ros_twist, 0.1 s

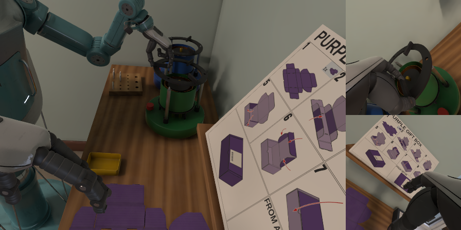R 524 -408 445, 29 0 -96, 96 0 29, 96, tips 15 -12 123, 21 106 124, 4 106 125. L 549 264 277, -2 0 -100, -99 -12 2, 25, tips 15 -24 124, 15 -84 125, 6 -44 67. Base. Camera 654 -555 710, -3 78 -63, 99 12 10

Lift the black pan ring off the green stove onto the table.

right_twist: {linear: {x: 0.000, y: 0.000, z: 0.000}, angular: {x: 0.00, y: 0.00, z: 0.00}}
right_gripper: {position: 0.096}
right_thumb: {thumb_x: 0.000, thumb_y: 0.000, thumb_z: 0.000}
right_index: {index_x: 0.000, index_y: 0.000, index_z: 0.000}
right_middle: {middle_x: 0.000, middle_y: 0.000, middle_z: 0.000}
left_twist: {linear: {x: -0.112, y: -0.041, z: 0.052}, angular: {x: -0.02, y: 0.01, z: -0.61}}
left_gripper: {position: 0.010}
left_thumb: {thumb_x: 0.000, thumb_y: 0.000, thumb_z: 0.000}
left_index: {index_x: 0.000, index_y: 0.000, index_z: 0.000}
left_middle: {middle_x: 0.000, middle_y: 0.000, middle_z: 0.000}
cmd_vel: {linear: {x: 0.000, y: 0.000}, angular: {z: 0.00}}
